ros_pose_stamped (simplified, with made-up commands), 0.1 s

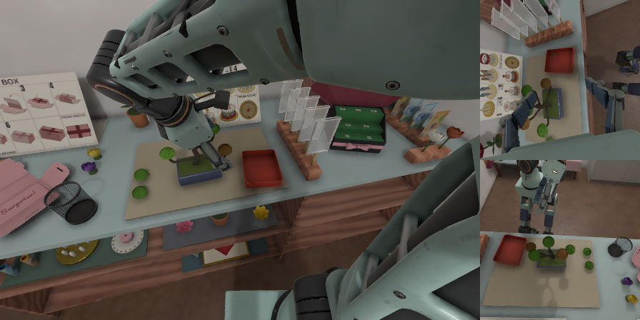R 378 185 282, 45 -31 -84, -86 -40 -31, 114. Camera 0 135 618, 70 -1 -72, -1 -100 0
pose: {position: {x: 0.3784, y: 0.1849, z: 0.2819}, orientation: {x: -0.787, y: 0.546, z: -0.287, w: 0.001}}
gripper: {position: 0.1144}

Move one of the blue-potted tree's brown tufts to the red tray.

pose: {position: {x: 0.3914, y: 0.1847, z: 0.2819}, orientation: {x: -0.745, y: 0.618, z: -0.248, w: 0.019}}
gripper: {position: 0.1080}
